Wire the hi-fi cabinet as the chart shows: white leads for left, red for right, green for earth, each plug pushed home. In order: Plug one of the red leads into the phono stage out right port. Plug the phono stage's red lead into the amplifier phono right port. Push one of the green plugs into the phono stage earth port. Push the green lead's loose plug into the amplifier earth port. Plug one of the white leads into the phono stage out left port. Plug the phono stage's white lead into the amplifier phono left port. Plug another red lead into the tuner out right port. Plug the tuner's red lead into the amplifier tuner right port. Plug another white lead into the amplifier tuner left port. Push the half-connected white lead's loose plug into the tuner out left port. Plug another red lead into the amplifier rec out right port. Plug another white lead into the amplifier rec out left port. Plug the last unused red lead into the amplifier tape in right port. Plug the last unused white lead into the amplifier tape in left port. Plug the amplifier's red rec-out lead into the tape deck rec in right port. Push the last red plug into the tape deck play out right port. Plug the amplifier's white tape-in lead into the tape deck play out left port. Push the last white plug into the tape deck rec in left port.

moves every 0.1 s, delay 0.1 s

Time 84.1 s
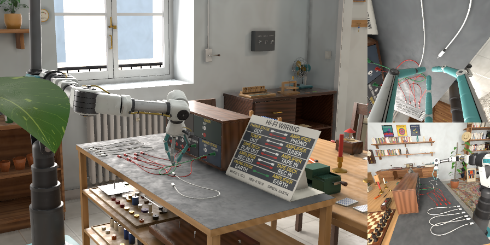C512 R491656765493593536407507464020t500484699i514509699m486509700e411578710

R496524489
R497515497
R497509501
hold
hold
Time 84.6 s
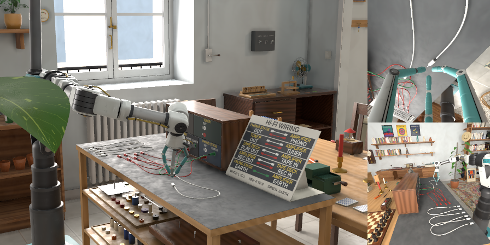C512 R490664761491593535409507459020t500484699i514509699m486509700e411578710

hold
hold
R499506495
R499514491500501500500
R499521491
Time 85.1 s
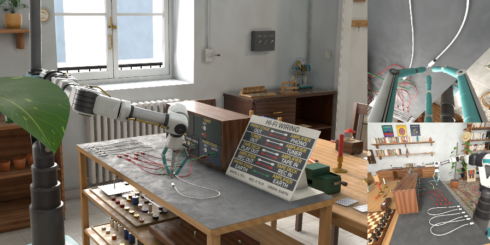C512 R490666760491593535409507459020t500484699i514509699m486509700e411578710

R499524494
R498525498
R499524499
R498517500
R499509500
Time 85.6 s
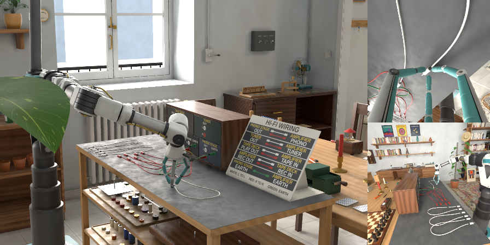C512 R490676758491593535409506460020t500484699i513509699m486509700e413578711

Ri503500502
Ri505501503
Ri507502504
R498502502i508502504
Ri510503504
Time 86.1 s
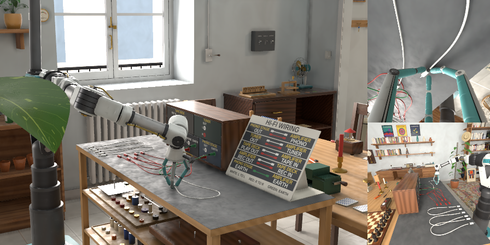C512 R490677758492593535409507460017t500484699i509507697m486509700e414578711

Ri511503505
R498501502i512503505
R498498504i513504505
R498498505i513504505
R498502505i513504505
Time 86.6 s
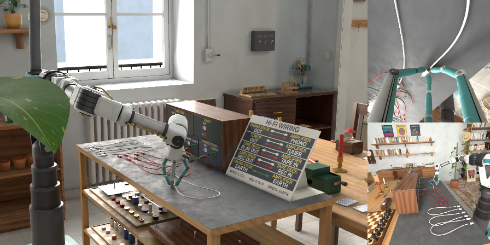C512 R490676759492593535409507460018t500484699i511507699m486509700e414578711

R498505503i512504504
Ri512504504
hold
Ri513504504
hold
Ri514504504
hold
Rt500504501i501499503m505497500
Ri499499502
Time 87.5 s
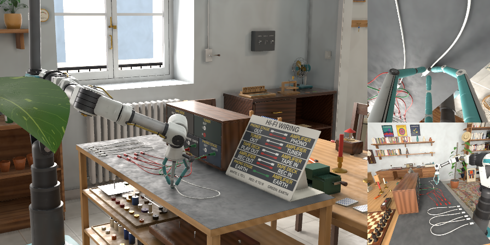C512 R490676759492593535409507460019t500484699i513508698m486508700e414578711

Rt500505500i498498501
Rt500505498i498498500m506497498
Rt500518493i484489493m521488490
Rt500528487i471481484m533480481
R497499502t500532485i468478480m533477479
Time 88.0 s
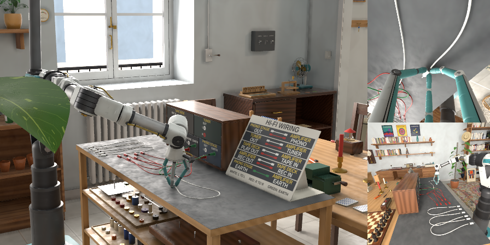C512 R490677759492593535409507460007t500488699i507506698m494506698e414578712

R497493502i467478480m530475480
R497483502t500531486i467477480m530474480
R499471502t500529487i470478482m527474482
R500459502500502500500t500522491i479482488m519479488e493501496
R502450502500506500500
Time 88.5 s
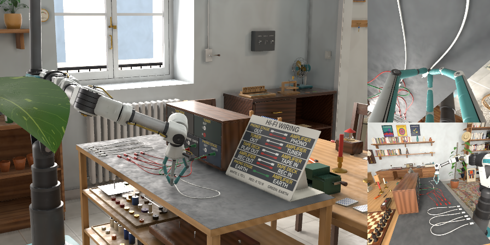C512 R490673760492593535409507460004t500490698i505506697m497507697e413578711

R505443503500509500500m518479488
R507441505500511500500i479482488m518479488
R510441508500513500500
R513442511500515500500
R516443516500518500500i480482489m517478489
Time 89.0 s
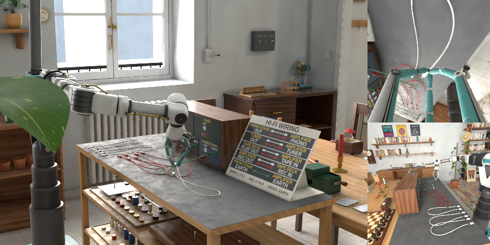C512 R493651761497593536404507473004t500489698i505505697m496506697e409577709

R518446521500520500500
R520449527500522500500e516500508
R521454533500524500500e520503510
R520461539501525500500
R520468546500527500500t500525490i482482488m517478488
